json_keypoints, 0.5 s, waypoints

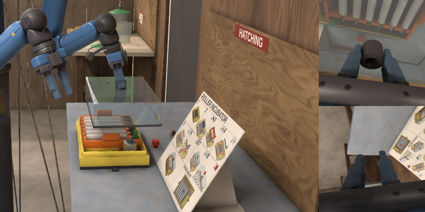R 428 -148 303, 44 8 -90, 25 94 21, 29. L 316 257 243, 18 20 -96, -73 68 0, 40. Base. Camera 1508 -1223 710, -54 79 -28, 82 58 5
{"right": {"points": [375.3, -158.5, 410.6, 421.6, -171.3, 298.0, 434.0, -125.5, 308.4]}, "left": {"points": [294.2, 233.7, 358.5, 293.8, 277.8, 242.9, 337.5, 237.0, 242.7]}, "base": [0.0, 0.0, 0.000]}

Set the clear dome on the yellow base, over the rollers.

{"right": {"points": [375.4, -158.7, 410.6, 421.7, -171.3, 297.9, 434.0, -125.5, 308.3]}, "left": {"points": [289.0, 183.1, 298.4, 292.2, 222.4, 182.4, 328.1, 187.8, 182.3]}}
